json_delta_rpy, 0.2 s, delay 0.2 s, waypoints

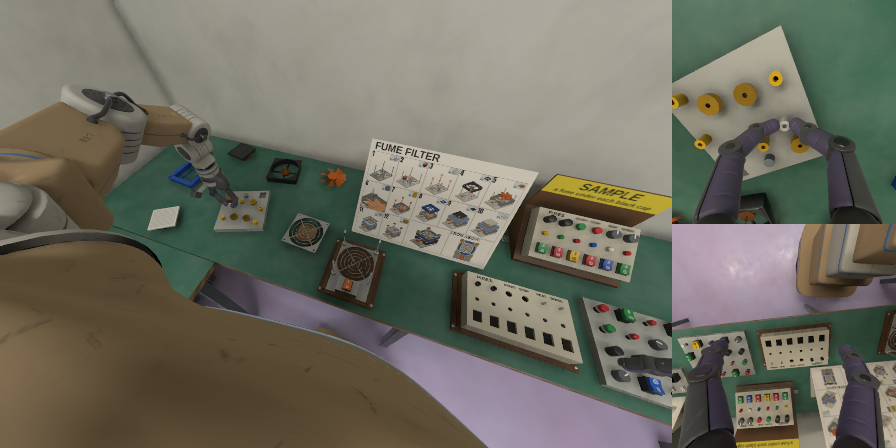R 271 -363 312, 0 0 -100, 0 100 0, 126, tips 0 -74 146, 0 74 147. L 352 608 38, 0 0 -100, -15 99 0, 9, tips 0 14 146, 0 -12 147. Base. Head 28 55. Camera 80 35 645, 50 27 -82, 47 -88 0

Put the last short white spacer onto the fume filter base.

{"right": {"position": {"x": -1.0, "y": -0.4, "z": -0.8}, "rotation": {"roll": -0.2, "pitch": 0.1, "yaw": 0.0}, "index": {"index_x": 0.0, "index_y": -0.1, "index_z": 0.0}}, "left": {"position": {"x": -2.9, "y": -58.2, "z": 40.0}, "rotation": {"roll": 0.4, "pitch": 0.2, "yaw": 0.5}, "grip": 0.00, "thumb": {"thumb_x": 0.0, "thumb_y": -4.6, "thumb_z": -1.6}, "index": {"index_x": 0.0, "index_y": 7.5, "index_z": -2.5}}, "base": {"forward": 0.2, "left": 0.4, "turn_left": 0.0}, "head": {"pan": -0.5, "tilt": -0.5}}
